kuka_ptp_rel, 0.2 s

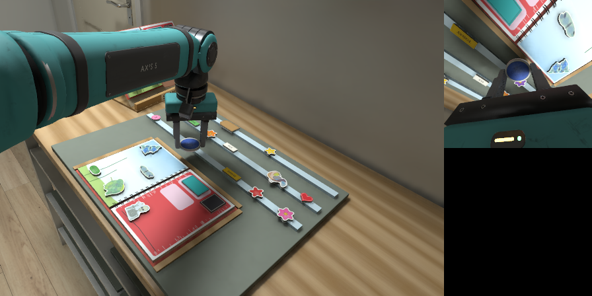R joints -18 14 86 0 80 -35, 765 231 70, 0 0 -100, -80 60 0, 50. Camera 345 -199 492, 64 50 -59, 66 -74 9

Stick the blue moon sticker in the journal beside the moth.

PTP_REL {A1 -1.68, A2 -2.65, A3 4.23, A4 0.00, A5 -1.56, A6 1.68}
GRIP(39.8)
